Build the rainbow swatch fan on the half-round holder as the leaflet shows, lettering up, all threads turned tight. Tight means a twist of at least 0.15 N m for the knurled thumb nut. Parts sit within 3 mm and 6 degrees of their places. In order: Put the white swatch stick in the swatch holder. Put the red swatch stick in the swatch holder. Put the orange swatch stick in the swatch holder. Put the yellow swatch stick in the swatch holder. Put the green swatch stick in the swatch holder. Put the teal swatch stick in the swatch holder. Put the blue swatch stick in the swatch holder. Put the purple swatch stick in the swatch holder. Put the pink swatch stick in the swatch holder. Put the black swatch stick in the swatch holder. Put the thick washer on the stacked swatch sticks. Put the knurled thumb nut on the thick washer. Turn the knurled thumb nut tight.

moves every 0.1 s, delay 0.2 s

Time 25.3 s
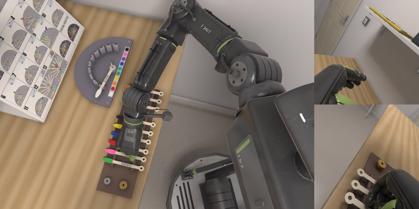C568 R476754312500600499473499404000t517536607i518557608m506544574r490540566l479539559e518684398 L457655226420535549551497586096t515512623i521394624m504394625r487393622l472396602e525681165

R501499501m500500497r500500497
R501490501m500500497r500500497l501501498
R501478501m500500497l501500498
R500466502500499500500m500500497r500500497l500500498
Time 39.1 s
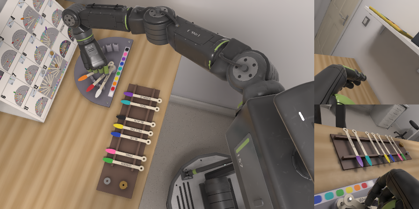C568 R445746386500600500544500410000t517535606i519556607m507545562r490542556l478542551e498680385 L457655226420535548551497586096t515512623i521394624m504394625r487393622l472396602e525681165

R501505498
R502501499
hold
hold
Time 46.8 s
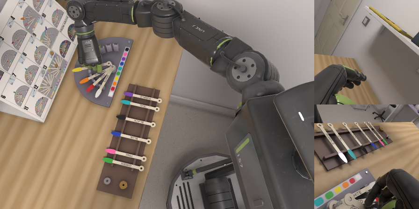C568 R442741386500600500517500401000t517535607i519556608m507545563r490542556l478542551e504679390 L457655226420535548551497586096t515512623i521394624m504394625r487393622l472396602e525681165

R502502501
R501502499
R501503499
R501502499
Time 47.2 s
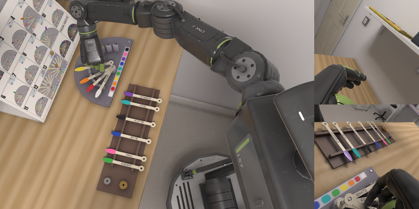C568 R444743388501600500518500402000t517535607i519556608m507545563r490542556l478542551e504680390 L457655226420535549551497586096t515512623i521394624m504394625r487393622l472396602e525681165

hold
hold
hold
hold
R502505499
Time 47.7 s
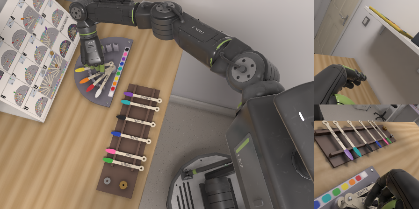C568 R443745388501600500518500402000t517535607i519556608m507545563r490542556l478542551e503680389 L457655226420535548551497586096t515512623i521394624m504394625r487393622l472396602e525681165

R502511499
R501512499
R501510499
hold
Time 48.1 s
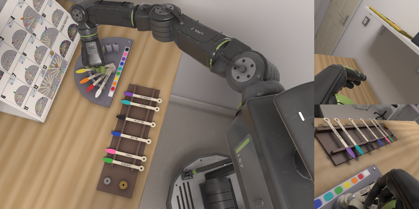C568 R444748388501600500518500402000t517535607i519556608m507545563r490542556l478542551e503681389 L457655226420535548551497586096t515512623i521394624m504394625r487393622l472396602e525681165

hold
R502499499
hold
hold
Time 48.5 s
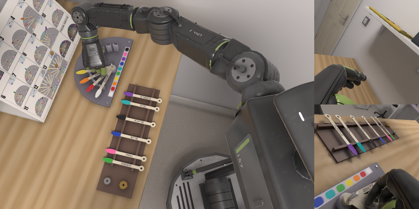C568 R443750388500600500518500402000t517535607i519556608m507545563r490542556l478542551e502682387 L457655226420535548551497586096t515512623i521394624m504394625r487393622l472396602e525681165

hold
Rt501505497i501496498
R501499499t500500501i500499500
Rt500498500i500502500
Rt500496501i499504500
hold
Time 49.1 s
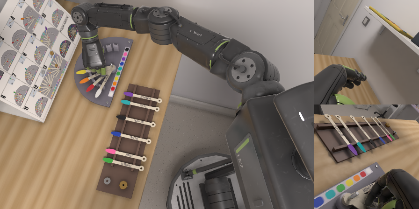C568 R443750388501600500518500402000t517535607i519556608m507545563r490542556l478542551e502682387 L457655226420535548551497586096t515512623i521394624m504394625r487393622l472396602e525681165

Rt500498500
Rt500500499
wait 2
Ri500501500
R501492499
R501480499
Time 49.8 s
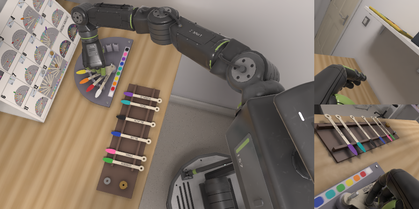C568 R443750388501600500518500402005t517532607i518559608m507545563r490542556l478542551e501683387 L457655226420535549551497586096t515512623i521394624m504394625r487393622l472396602e525681165

R503469494500501501500i500501500m500499504r500499504l500499501e515486518
R507463483500503501500m500498507l501498505
R512469467500505500500m500499508r501497504l500499504
R516483451500507500500m500500507r500499505l500499503
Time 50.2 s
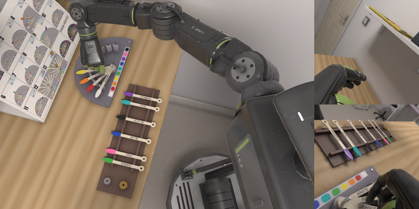C568 R443743387500600500517500402006t517532606i518560608m507545563r490542557l478541551e505679391 L457655226420535549551497586096t515512623i521394624m504394625r487393622l472396602e525681165

R520493440500508500500r500500504l500500502
R521497434499509500500
R522499433499510500500m500500502r500500502l500500502
R522499433499510500500r500500502e506495504
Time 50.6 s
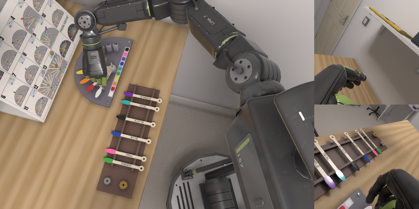C568 R450735368500600501508501400005t517532606i518561608m507544572r490540563l478540556e517674400 L457655226420535549551497586096t515512623i521394624m504394625r487393622l472396602e525681165

R521499433499510501500l500500502
R521498433499510501500
R521499433499510500500l501500501
R521499433499509500500
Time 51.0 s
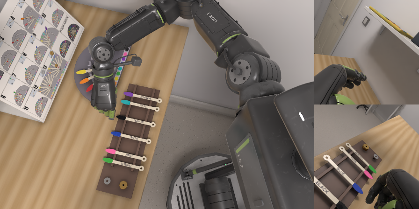C568 R459735340500600501494501400005t517532606i518561608m507544574r490540566l478540558e520673402 L457655226420535548551497586096t515512623i521394624m504394625r487393622l472396602e525681165

R520501435499509501500l501499501
R519505440499509501500
R516513453499507500500
R510524473500504500500
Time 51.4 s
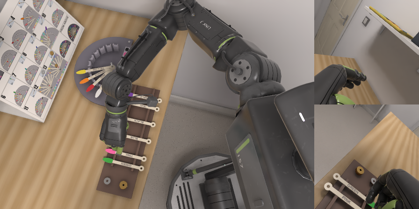C568 R467735315500600501482501402005t517532606i518561608m507544574r490540566l479540559e513681396 L457655226420535548551497586096t515512623i521394624m504394625r487393622l472396602e525681165

R505530489500502500500
R502527498
R501518501
R501507501
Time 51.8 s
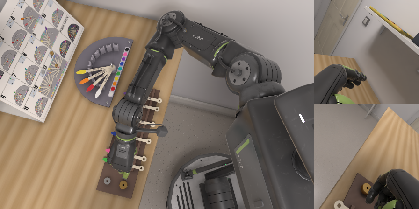C568 R473745297501600500473501404005t517532606i518561608m507544574r490540566l479539560e510691389 L457655226420535549551497586096t515512623i521394624m504394625r487393622l472396602e525681165

R501501500
hold
hold
hold
Re506510497
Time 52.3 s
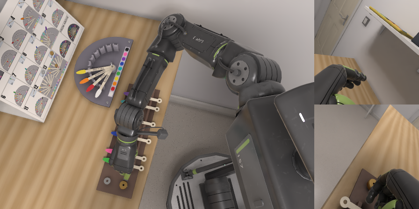C568 R473750298500600500473500404005t517532606i518561608m507544574r490540566l479539560e510693388 L457655226420535549551497586096t515512623i521394624m504394625r487393622l472396602e525681165

Re512519495
Re514522493
Re514523491
Re515523489
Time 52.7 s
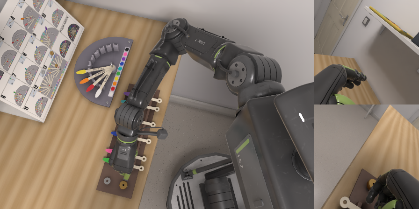C568 R472750298500600500473500404005t517532606i518561608m507544574r490540566l479539560e513697387 L457655226420535549551497586096t515512623i521394624m504394625r487393622l472396602e525681165

Re515524487
Re515524485
Re514521486
hold
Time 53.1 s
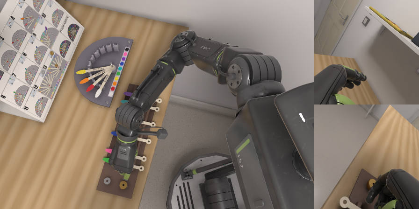C568 R473750298500600500473500404005t517532606i518561608m507544574r490540566l479539560e520706383 L457655226420535549551497586096t515512623i521394624m504394625r487393622l472396602e525681165

hold
R501504500
R501509501
R501510501
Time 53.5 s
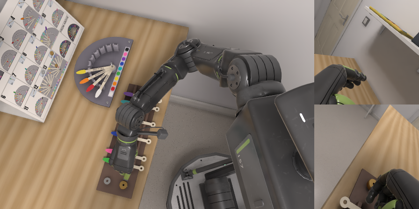C568 R473750298500600500473500404005t517532606i518561608m507544574r490540566l479539560e523712380 L457655226420535549551497586096t515512623i521394624m504394625r487393622l472396602e525681165

R501508500t500505500i500495500
R501504500
hold
Ri500496501
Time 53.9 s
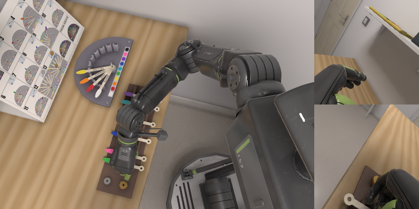C568 R473754298500600500473500404004t517533606i518560607m507544574r490540566l479539560e524712379 L457655226420535549551497586096t515512623i521394624m504394625r487393622l472396602e525681165

Rt500499499i500499500
Rt501502498i501496498m500500497r500501498l500500498
Rt501505496i501494496r500500497
Rt501506496m500500497l501500497
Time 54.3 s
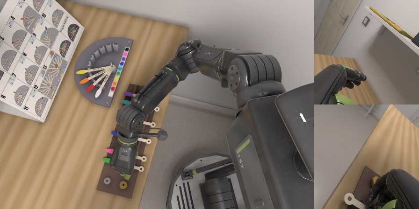C568 R473754298500600500473500404000t517535606i519557608m507544574r490540566l479539560e524712379 L457655226420535549551497586096t515512623i521394624m504394625r487393622l472396602e525681165

R502499501t501508496i501493497m500500497r500500497l501501497
R501489501m500500497r500500497
R500476501m500500497r500500497l500500498
R499464503m500500497r500500497l500500498
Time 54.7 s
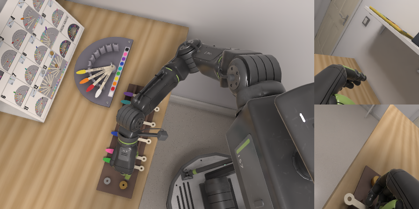C568 R473754298501600500473500404000t517535606i519556607m507544570r490540562l479539556e524712379 L457655226420535549551497586096t515512623i521394624m504394625r487393622l472396602e525681165

R498459509
R492466527500499500500m500500497r500501497l500501498e496481517
R486478545500498500500e505476525
R482490557500498500500m500500497l500501498
